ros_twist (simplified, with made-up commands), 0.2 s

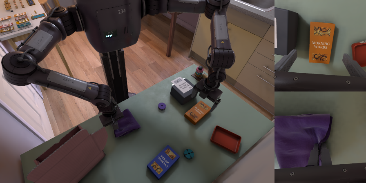R 410 -151 14, 0 6 -100, 10 -99 -6, 5. L 523 303 111, 0 0 -100, 96 27 0, 107. Base. Camera 847 -184 805, -59 23 -77, 40 92 -3

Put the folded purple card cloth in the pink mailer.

right_twist: {linear: {x: 0.000, y: 0.000, z: 0.000}, angular: {x: 0.00, y: 0.00, z: 0.00}}
right_gripper: {position: 0.007}
left_twist: {linear: {x: 0.000, y: 0.000, z: 0.000}, angular: {x: 0.00, y: 0.00, z: 0.00}}
left_gripper: {position: 0.107}
cmd_vel: {linear: {x: 0.000, y: 0.000}, angular: {z: 0.00}}
